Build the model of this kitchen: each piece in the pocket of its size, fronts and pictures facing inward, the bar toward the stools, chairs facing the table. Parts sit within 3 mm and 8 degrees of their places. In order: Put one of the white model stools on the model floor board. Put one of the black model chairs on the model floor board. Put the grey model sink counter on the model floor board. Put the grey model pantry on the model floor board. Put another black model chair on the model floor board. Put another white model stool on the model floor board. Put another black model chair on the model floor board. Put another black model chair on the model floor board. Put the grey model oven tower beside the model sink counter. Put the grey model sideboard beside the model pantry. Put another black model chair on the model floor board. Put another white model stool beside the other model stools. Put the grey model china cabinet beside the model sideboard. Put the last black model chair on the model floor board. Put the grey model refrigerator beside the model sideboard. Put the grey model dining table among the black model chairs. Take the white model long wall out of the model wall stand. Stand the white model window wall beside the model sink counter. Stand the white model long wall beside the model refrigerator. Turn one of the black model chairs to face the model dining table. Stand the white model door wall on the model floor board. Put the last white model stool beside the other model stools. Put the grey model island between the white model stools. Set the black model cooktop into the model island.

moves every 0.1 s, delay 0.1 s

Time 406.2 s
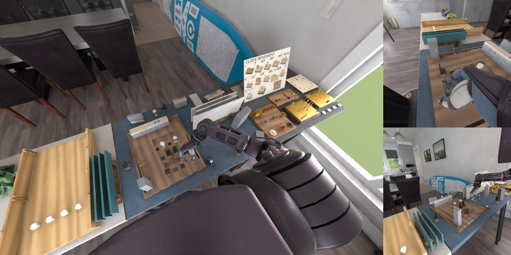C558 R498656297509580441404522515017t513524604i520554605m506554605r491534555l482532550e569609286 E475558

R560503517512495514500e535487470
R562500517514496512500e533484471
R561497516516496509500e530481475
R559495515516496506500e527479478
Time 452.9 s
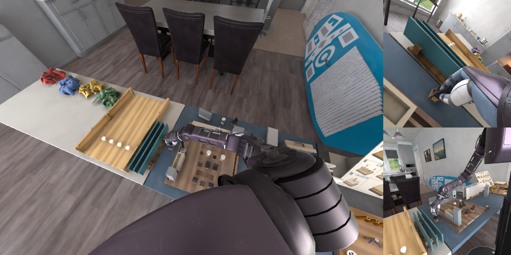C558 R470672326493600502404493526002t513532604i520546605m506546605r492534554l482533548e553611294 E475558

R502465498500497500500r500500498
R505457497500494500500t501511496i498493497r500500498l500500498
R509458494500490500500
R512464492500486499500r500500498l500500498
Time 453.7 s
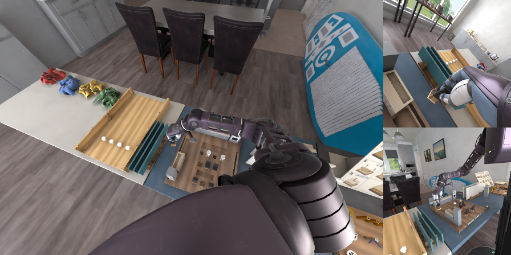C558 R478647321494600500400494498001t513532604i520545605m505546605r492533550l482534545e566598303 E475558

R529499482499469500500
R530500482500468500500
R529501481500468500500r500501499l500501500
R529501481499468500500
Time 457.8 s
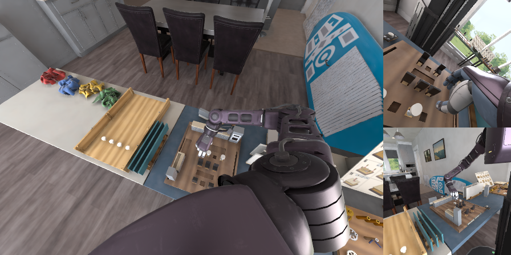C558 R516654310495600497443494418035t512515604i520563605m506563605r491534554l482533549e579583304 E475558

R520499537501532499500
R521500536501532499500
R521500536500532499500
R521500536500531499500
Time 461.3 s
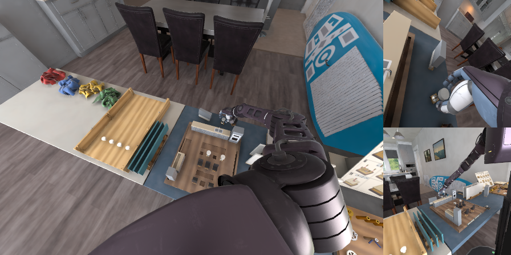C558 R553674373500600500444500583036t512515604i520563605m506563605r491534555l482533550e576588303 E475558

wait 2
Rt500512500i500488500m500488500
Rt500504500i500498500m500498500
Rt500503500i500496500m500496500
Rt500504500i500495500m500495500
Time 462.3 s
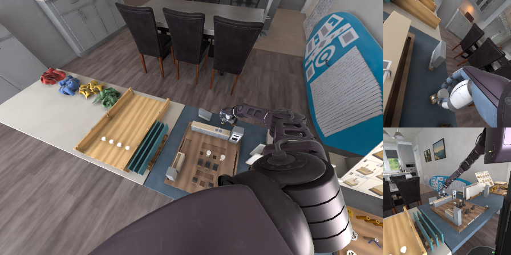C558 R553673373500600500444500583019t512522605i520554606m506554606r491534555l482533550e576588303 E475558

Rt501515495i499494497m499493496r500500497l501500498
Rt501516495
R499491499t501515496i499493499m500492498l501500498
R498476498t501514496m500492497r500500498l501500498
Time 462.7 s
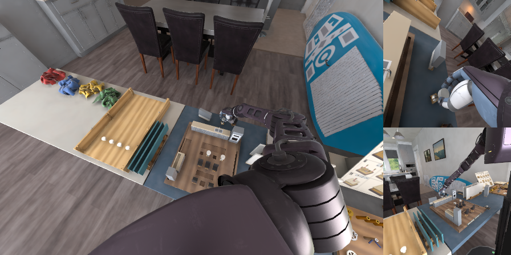C558 R552673373500600500444500583017t513524604i520553605m505554605r491534553l482533548e576588303 E475558

R497461495500501499500i499493498r500500498
R495451490500502500500r500500498l500500498
R493449482500503501500
R490456475499504501500r500500498l500500498
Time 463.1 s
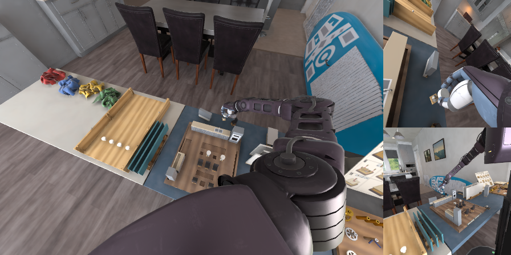C558 R552657370500600500446500584017t513524604i520553605m505554605r492534551l483533546e584574304 E475558

R487465468499505500500
R485476463499506500500
R483485455499507500500r500501498l500501499
R481494447499509500500
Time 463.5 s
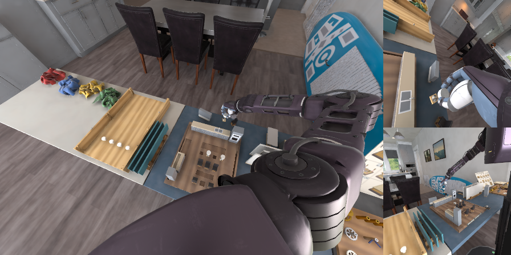C558 R547643357500600500453500588017t513524604i520553605m505554605r492533549l482533544e594562297 E475558

R479498442500510500500
R480500441500511501500
R480502441500511501500
R482506442500510500500
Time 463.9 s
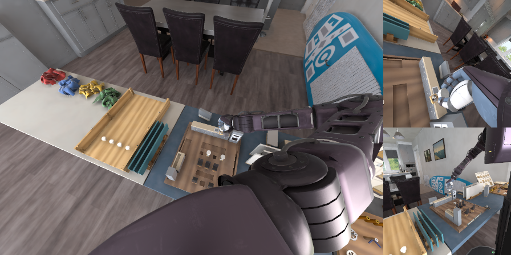C558 R539643332500600500467500594017t513524604i520553605m505554605r492534548l482534544e599560292 E475558

R484513447500509500500
R487522456499507500500e490527506
R491531469499505500500
R495539485
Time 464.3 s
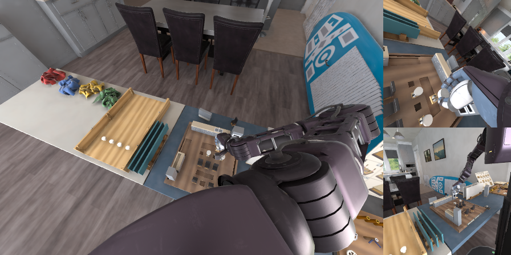C558 R533649312500600500478500598017t513524604i520553605m505554605r492534548l482534544e596568293 E475558

R498539495
R499532499
R499520500
R499509499500500500500
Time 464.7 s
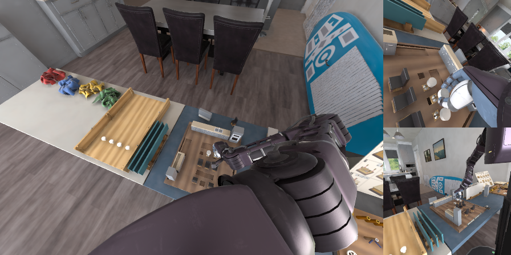C558 R532664309500600500479500598017t513524604i520553605m505554605r492534548l482534544e591579293 E475558

hold
hold
R500499500
hold
R499501501500498499500
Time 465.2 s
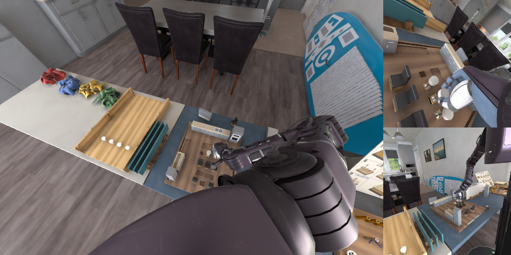C558 R532665309500600500479500598017t513524604i520553605m505554605r492534548l482534544e591580293 E475558

R499503501
R499504500500499499500
R499504500
R499504500
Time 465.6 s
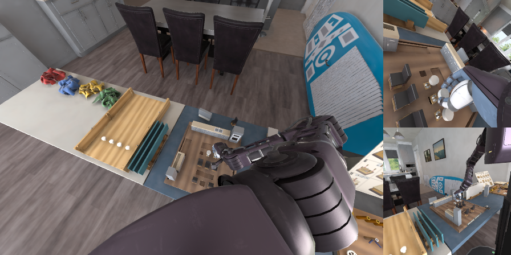C558 R532666310501600500478500597017t513524604i520553605m505554605r492534548l482534544e591581293 E475558

R499504501
R500504501
R500503500
hold
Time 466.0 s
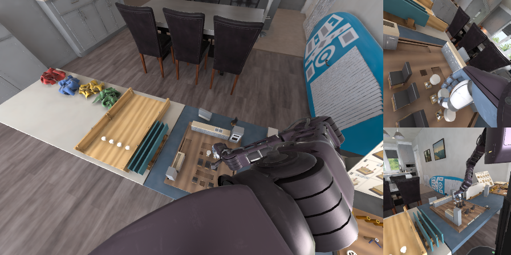C558 R532668310501600500478500597017t513524604i520553605m505554605r492534548l482534544e590582293 E475558

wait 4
R499500500
hold
hold
R499502500t500512497i499495499m500494498r500501500
R499504500t500504499i499498499m500498499
Rt500499500i500501500m500501500r500499500
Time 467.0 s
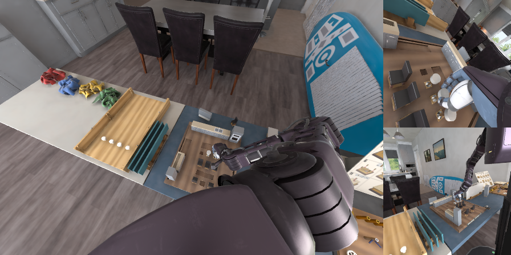C558 R532669310501600500478500597017t513524604i520553605m505554605r492534548l482534544e590582293 E475558

Rt500497500i500503500m500503500r500499500
Rt500496500i500505500m500505500
Rt500494500i500507500m500507500r500500502l500499503
Rt500497500m500505500r500501504
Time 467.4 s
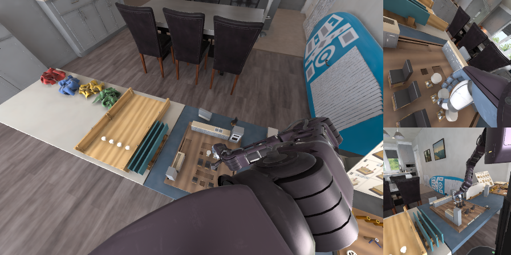C558 R532670310501600500477500597023t512521604i520556605m505557605r492534548l482534544e589583293 E475558

Ri500503500m500502500r500500504
R499496500l500500503
R499485501r500500502
R498475504500501500500r500500502l500500502
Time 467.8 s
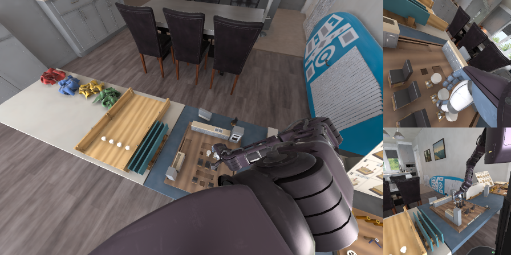C558 R532669310501600500478500597031t512518604i520561605m505561605r492534552l482533547e590582293 E475558

R497474515500504500500
R495478528500509500500r500500502l501500501
R493486543500513500500l501500501e491495514
R492493553500516500500
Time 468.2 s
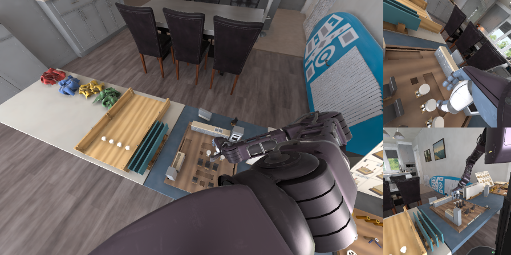C558 R532659317501600500484500599031t512518604i520561605m505561605r492534554l482533549e591577295 E475558

R491498558500518500500
R491500559500518500500
R491501559501518500500
R491502559501518500500e469511521
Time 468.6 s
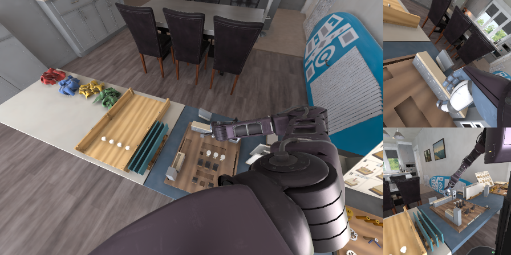C558 R528658340500600499509501600031t512518604i520561605m505561605r492534555l482533550e583580302 E475558

R491502558501519500500
R491502558501518500500
R491502557501518499500
R492502552501516499500
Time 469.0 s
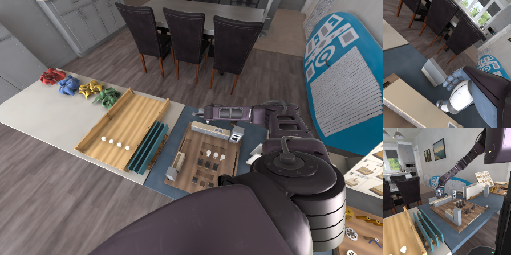C558 R525659365499600499535501593031t512518604i520561605m505561605r492534555l482533550e569585311 E475558

R494502540501513500500
R496501528501509500500
R498500513501504499500
R500499503
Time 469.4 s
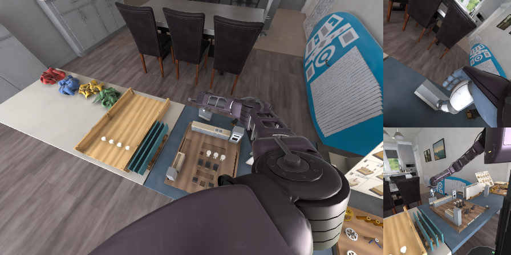C558 R522660383499600499553501585031t512518604i520561605m505561605r492534555l482533550e552588316 E475558

hold
hold
hold
hold
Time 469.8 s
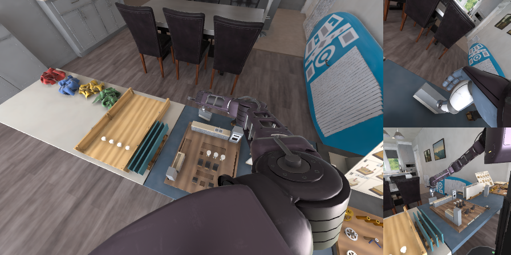C558 R522660384500600500554501584031t512518604i520561605m505561605r492534555l482533550e550588317 E475558

hold
R500499498
hold
hold
R500512499
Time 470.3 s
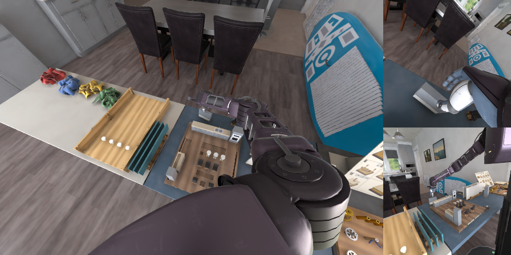C558 R522660384500600500554500584031t512518604i520561605m505561605r492534555l482533550e550588317 E475558

R499525499500501500500
R499527499e481510498
R499521499
R500511499
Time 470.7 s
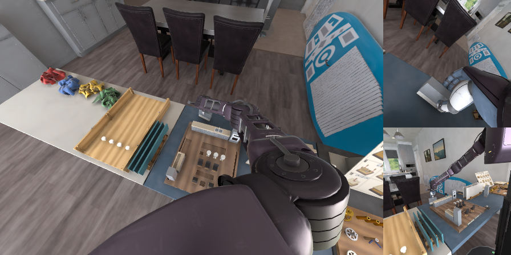C558 R523669384500600499554501584031t512518604i520561605m505561605r492534555l482533550e545591316 E475558

hold
hold
hold
Rt500505500i500495500m500494500
Rt500503500i500496500m500497500
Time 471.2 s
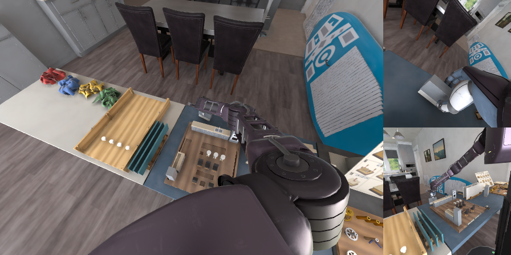C558 R522671384500600500554501584031t512518604i520561605m505561605r492534555l482533550e543593315 E475558

Rt501507499m500496499r500500499
Rt500504500i500495500m500494500r500500501
Rm500495500
Rt500502501i500495500m500495500
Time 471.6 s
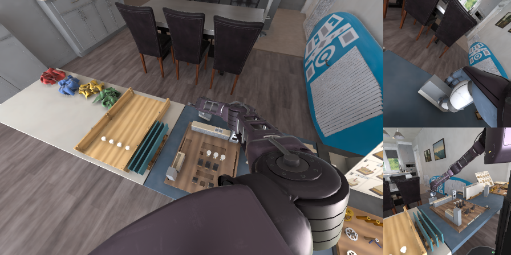C558 R523671384500600500554500584020t513523604i520556605m505556605r492534555l482533550e543593315 E475558

Rt500499500m500499500
Rt501507498i499498499m500497498r500500499
Rt501514495i499495498m500494497r500500497l500500498
Rt502519494i499493498m499492497
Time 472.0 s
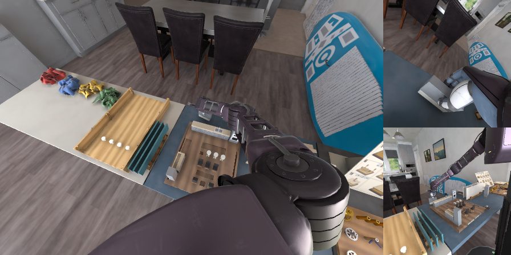C558 R523671384500600500554500584018t513523605i520553605m505553605r492534556l482533550e543593315 E475558

R499497499t501517495
R499485498500499500500i499491498m499491497r500500498l501500498
R498471498500498500500i499491497r500500498
R496461498500495500500r500500498l501500498
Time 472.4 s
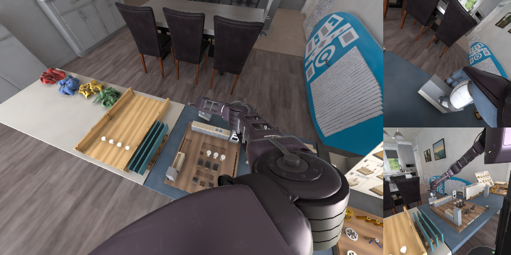C558 R522669384500600499554501584015t513525604i520553606m505553605r492534553l482533548e545592316 E475558

R493458497500492500500
R490462496500488500500r500500498l500500498
R486469494500484500500
R482477492500480500500e515485502
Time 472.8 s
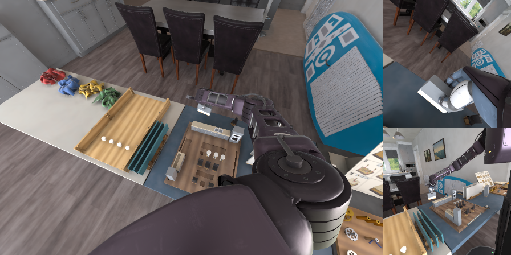C558 R520653383500600500544500590015t513525604i520552605m505552605r492534551l483533545e555584317 E475558

R479483490500475500500r499501498l500501499
R475489487500471500500
R473493484499469500500
R474494483500469500500
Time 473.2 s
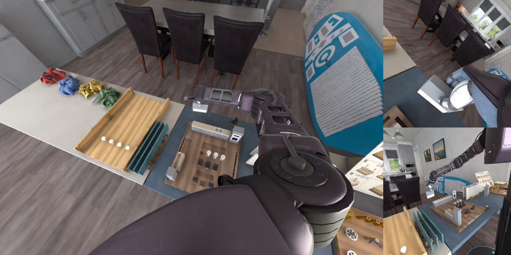C558 R511646379500600500510500600015t513525604i520552605m505552605r492535548l482534544e561580317 E475558

R474495481500469501500r500501499l500501499
R474495479500468501500
R475494478500468500500e503490503
R476495477500468500500
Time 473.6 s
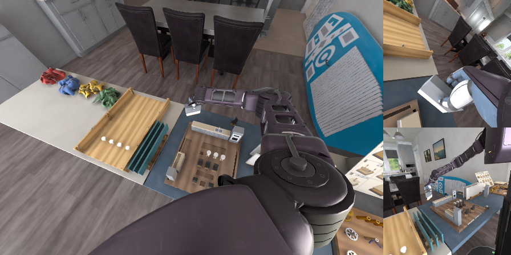C558 R500644372500600500464500593015t513525604i520552605m505552605r491535548l482535543e563578317 E475558

R477495476499468500500
R478494474499468500500
R480494472500468500500
R482495472500469500500
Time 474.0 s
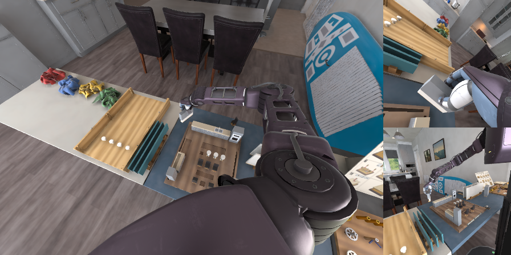C558 R490642362501600500425501566015t513525604i520552605m505552605r492536547l482535543e563573319 E475558

R483495471499469500500
R485495471499468500500
R486495470499468500500
R487495469499468500500
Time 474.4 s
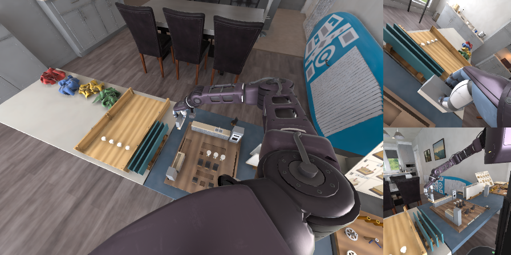C558 R483640350501600500403501526015t513525604i520552605m505552605r492536547l482535543e562570321 E475558

R489495470499468500500
R492495470500468500500e490502503
R493495470500468500500e490501503
R495495471499468500500e489502503
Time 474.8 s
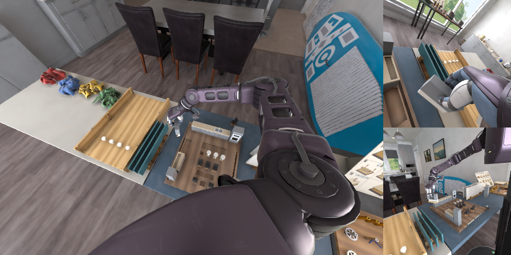C558 R479638338500600501402500479015t513525604i520552605m505552605r492536547l482535543e558571322 E475558

R496495471499468499500
R497495473500468499500
R498495474500468500500
R500495475499468500500
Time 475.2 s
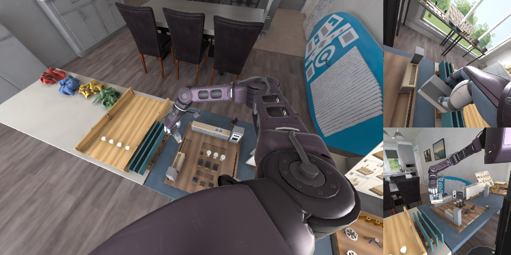C558 R477636326500600501423501436015t513525604i520552605m505552605r492536547l482535543e553572323 E475558

R501495476499468499500
R501495477500468499500e481495505
R502495479500468499500e479486507
R503495481500468499500e477480508
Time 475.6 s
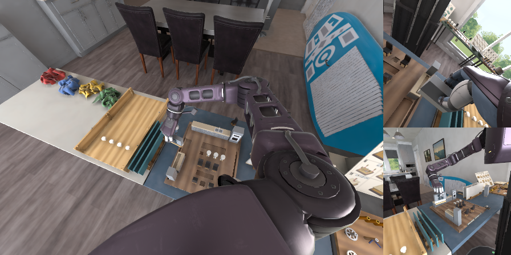C558 R478634316500600501460500408015t513525604i520552605m505552605r492536547l482535543e546572325 E475558

R503495482500469500500e474476508
R503495483500469500500e471473507
R503494485500469499500e468472505
R503494487500469499500e468473502
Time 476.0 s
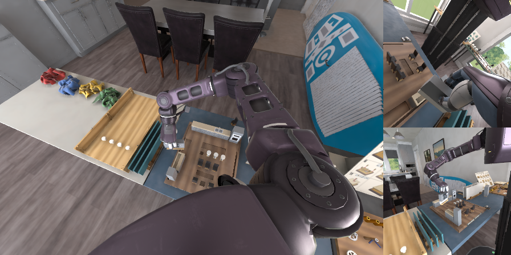C558 R479632309499600501507501400015t513525604i520552605m505552605r492536547l482535543e535562328 E475558

R503495488500468500500e465474499
R502495489500468500500e465474497
R501495490500468500500e466475494
R500495491501468500500e469481493
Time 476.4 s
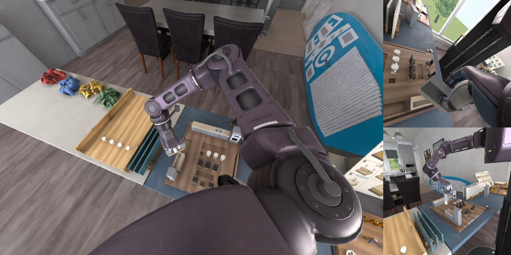C558 R481631304499600500551501414015t513525604i520552605m505552605r492536547l482535543e521551328 E475558

R499495492501469500500e472486492
R498499493500470499500e475494492
R498502494500471499500
R497509495500478500500t500517494i498492497r500501499
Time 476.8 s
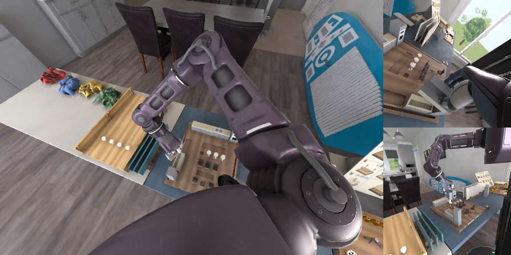C558 R481629302499600500584501446015t513525604i520552605m505552605r492536547l482535543e509544325 E475558

R497515497500486500500
R499520498500493500500
R500524499
R500528499e494519497
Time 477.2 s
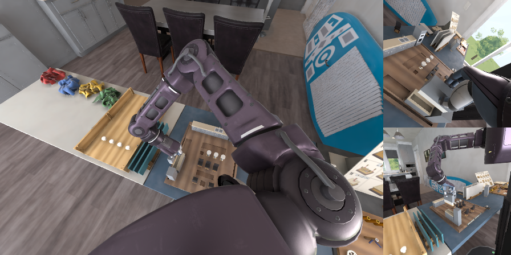C558 R480634300499600500595500468015t512525604i519552605m505552605r492536547l482535543e503548323 E475558

R499530499e491520495
R499526499
R500518499
R500508499
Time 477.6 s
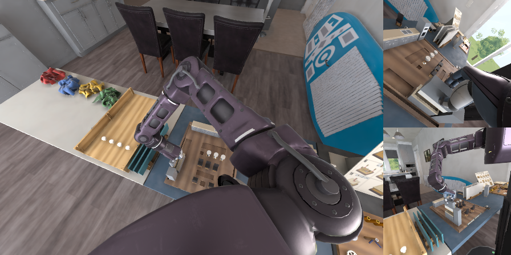C558 R480647300500600500595500468015t512525604i519552605m505552605r492536547l482535543e501557321 E475558

R500502499
hold
hold
R500500500499501500500
R501501501498501499500
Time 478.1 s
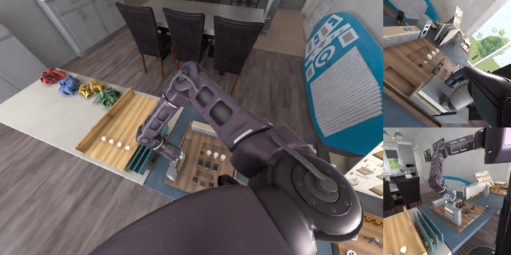C558 R480649300499600500595501468015t512525604i519552605m505552605r492536547l482535543e501559321 E475558

R501503500
R500505500
R499505499500500500500
R500504498
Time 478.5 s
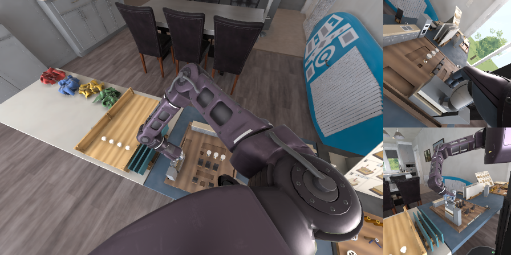C558 R480650301500600498594499467015t512525604i519552605m505552605r492536547l482535543e501561321 E475558

R500503498
R500503499
hold
hold
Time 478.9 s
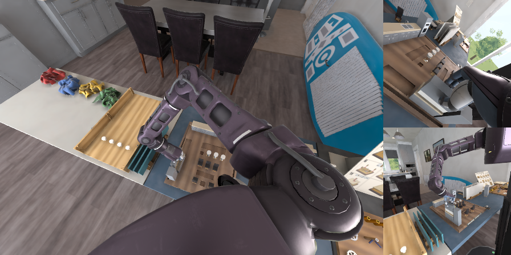C558 R480652301500600498594499467015t512525604i519552605m505552605r492536547l482535543e501562321 E475558

hold
R499501499t501509498i500496499m500496498
R500503499t501500500i500499500m500499500
Rt500498500i500502500m500502500
Rt500496500i500504500m500504500
